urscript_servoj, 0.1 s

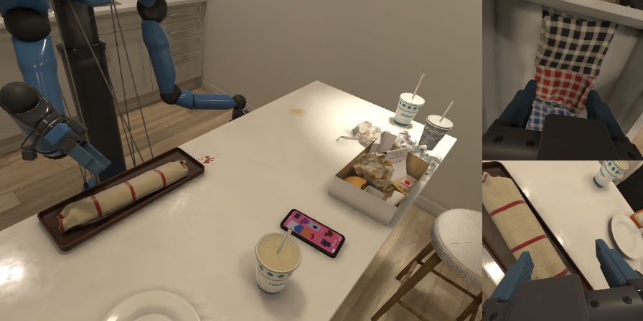R joints 24 26 124 39 -107 -69, 587 -291 1049, 70 35 -62, 71 -43 56, 94. L joints 52 2 87 7 -84 -140, 337 506 614, 15 -1 -99, -99 -5 -15, 74. Torso joints 573. Base. Camera 1198 -504 1560, -50 60 -63, 72 69 9
servoj([0.4146, 0.4585, 2.1710, 0.6869, -1.8655, -1.1986]) # right
rq_move(0) # right
servoj([0.9150, 0.0393, 1.5168, 0.1198, -1.4711, -2.4423]) # left
rq_move(53) # left
set_torso([0.573])
set_base([0.000, 0.000, 0.0000])

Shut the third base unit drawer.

servoj([0.9692, 0.0080, 1.5655, 0.1390, -1.4858, -2.3717]) # left
rq_move(162) # left
set_base([0.000, 0.000, 0.0001])
